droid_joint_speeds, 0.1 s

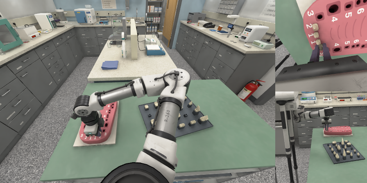R joints 34 103 -95 133 96 -77 8, 534 186 70, 0 -1 -100, 100 0 0, 13. Torso joints 671. Base. Head -3 42. Camera 253 -5 609, 74 -5 -67, -6 -100 0

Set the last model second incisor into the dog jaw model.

[0.00, 0.00, 0.01, 0.00, -0.02, 0.00, 0.00, 0.75, -0.001, 0.000, 0.000, 0.00, 0.00, 0.00]
